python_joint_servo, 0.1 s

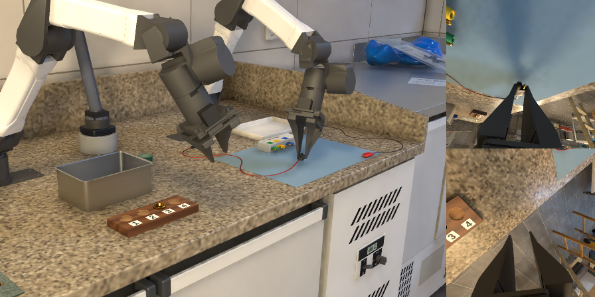R joints 20 35 65 56 71 43, 488 -53 115, 25 43 -87, 25 84 49, 29. L joints -6 23 98 53 62 -73, 439 293 28, 14 -46 -88, 93 36 -4, 16. Camera 1181 -744 428, -67 68 -30, 71 70 2
right.servo_j([0.357, 0.618, 1.126, 0.977, 1.247, 0.744])
right.gripper.move(0.029)
left.servo_j([-0.098, 0.396, 1.716, 0.919, 1.078, -1.266])
left.gripper.move(0.016)

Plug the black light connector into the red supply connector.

right.servo_j([0.412, 0.638, 1.125, 0.897, 1.196, 0.845])
left.servo_j([-0.084, 0.361, 1.675, 0.946, 1.008, -1.125])
left.gripper.move(0.006)
